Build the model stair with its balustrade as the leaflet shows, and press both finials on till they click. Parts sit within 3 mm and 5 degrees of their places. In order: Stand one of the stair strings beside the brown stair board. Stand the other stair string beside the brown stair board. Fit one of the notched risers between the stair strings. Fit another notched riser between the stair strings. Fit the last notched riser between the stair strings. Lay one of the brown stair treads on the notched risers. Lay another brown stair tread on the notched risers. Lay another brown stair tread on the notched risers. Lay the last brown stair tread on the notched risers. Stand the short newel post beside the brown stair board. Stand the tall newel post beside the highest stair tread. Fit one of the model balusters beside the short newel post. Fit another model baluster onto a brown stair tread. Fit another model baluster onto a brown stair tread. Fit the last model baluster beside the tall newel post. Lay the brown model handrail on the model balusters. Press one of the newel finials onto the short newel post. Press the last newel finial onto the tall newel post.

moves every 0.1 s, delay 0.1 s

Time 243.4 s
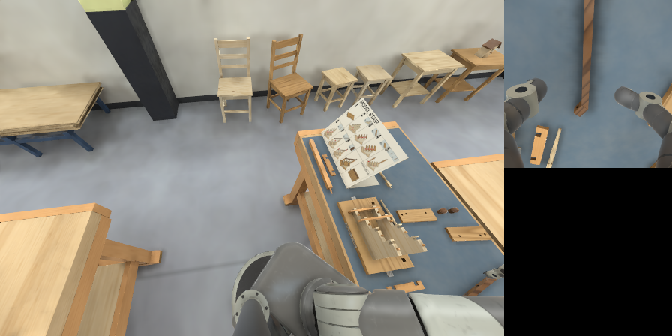C557 R728686241500600499540499408069t500444676i530624657m500536664r470625657e638575234

Rt500511493m500497498 B471500500
Rt500512488 B458500502
Rt500512484 B449500502
Rt500511488 B443500502
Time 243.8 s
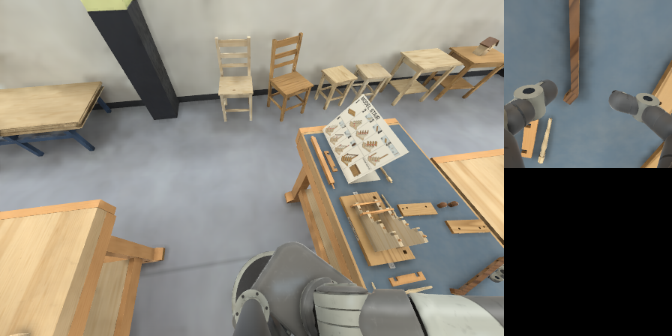C557 R728686241500600499540499408050t500458668i530624657m500531660r470625657e637575232

Rt500508498i500498502m500492497r500498502 B441500501
Rt500496504i500501500m500499500r500499500 B444500500
Rt500499499 B450500499
Rt500500496r500501499 B459500500
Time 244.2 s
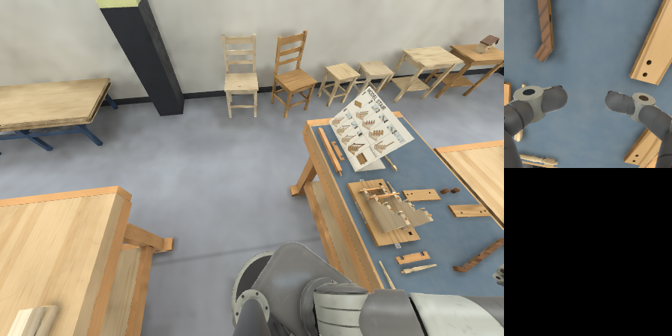C557 R728686241501600500540499408040t500464662i530625657m500528659r470623659e638575233

Rt500503496 B472500500
Rt500501499m500497499 B486500500
Rt500506498i500497502m500487495r500500499
Rt500502499i500501499m500501500r500503497
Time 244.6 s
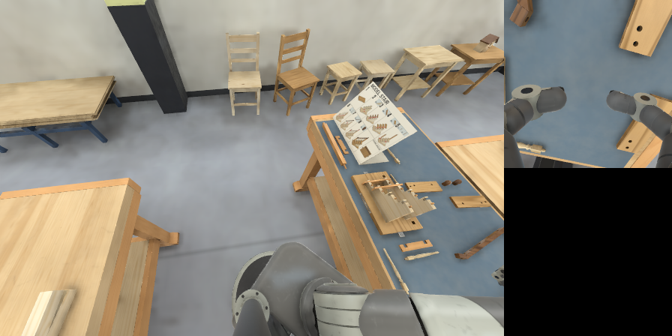C557 R728686241501600500540500408039t500466658i530624658m500528659r470622659e639575235

R500500500500500500500t500501500i500503497r500504496
Ri500503497r500503497
Ri500504496r500503497
Ri500504496r500503497
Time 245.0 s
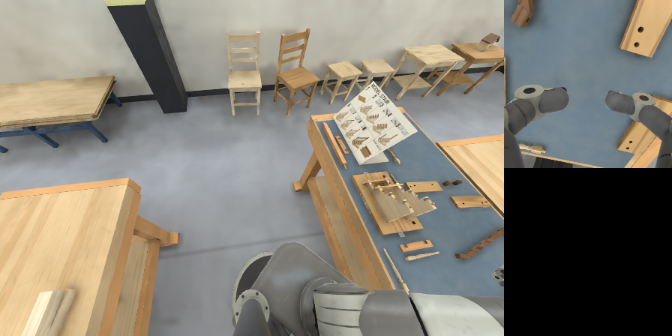C557 R728686241501600500540500408039t500468658i530621660m500529660r470620661e639575234

Ri500505496r500503497
Rr500503497
Rr500506494
hold
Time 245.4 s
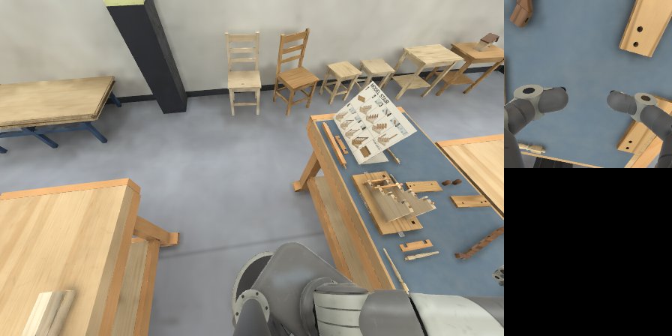C557 R728686241501600500540500408040t500467658i530624658m500530660r470617663e639575234

R498500502500498500500
R495500504501495500500
R491499508502489499500
R487498512502483499500r500506495
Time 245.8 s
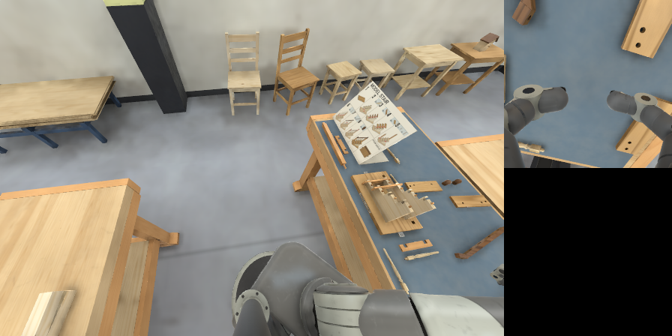C557 R727686242501600501545500411040t500467658i530625657m500530660r470619662e637572233

R481498517503477499500r500503497
R477499520504473499500r500503497
R475499521504470499500r500503497
R475498522505468500500
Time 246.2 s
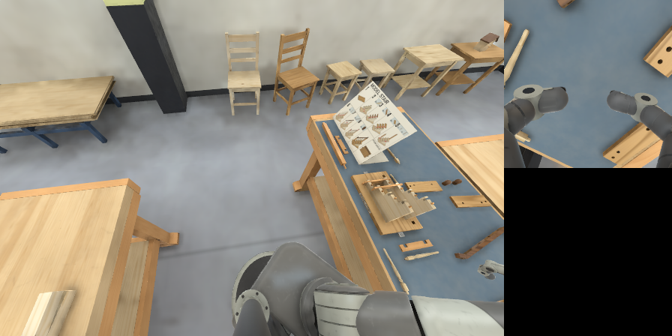C557 R718686250502600506575503434040t500467658i530625657m500530660r470622659e633565231

R475498523505468501500
R474499523505469502500e496495488
R476499522504470502500e498498490
R477499521504472502500
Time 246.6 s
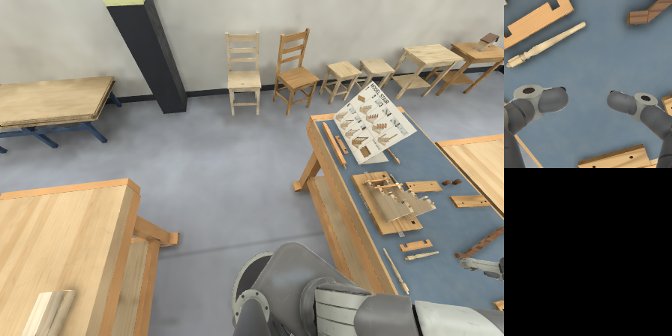C557 R707685260496599512597506478040t500467658i530625657m500530660r470624657e631562226

R477499522504471503500
R476499523504470504500
R476500523503469504500
R476500523503469504500
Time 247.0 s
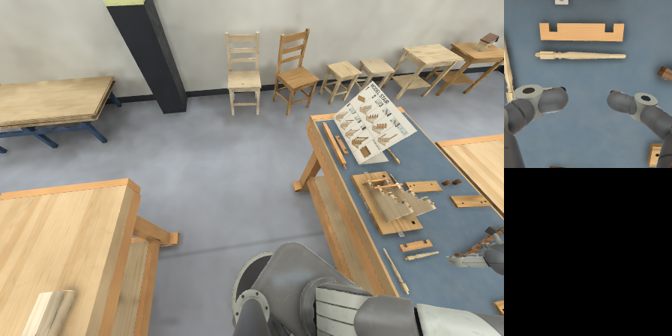C557 R696685270486598514597510524040t500467658i530625657m500530660r470624657e631562226

R479501521503473504500
R482504517502478503500
R487508512501484502500
R492509509500490502500
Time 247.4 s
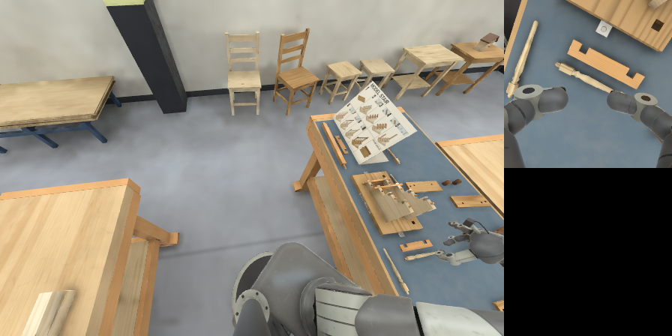C557 R687686279477597510579513559040t500467658i530625657m500530660r470625657e633564229

R497507504500495501500
R499506501
hold
hold
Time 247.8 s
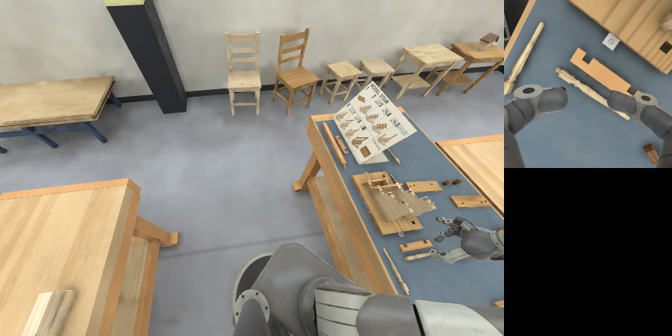C557 R686689280475597508575514565040t500467658i530625657m500530660r470625657e634566230

hold
R493502498e499499494
R484505495
R475507492
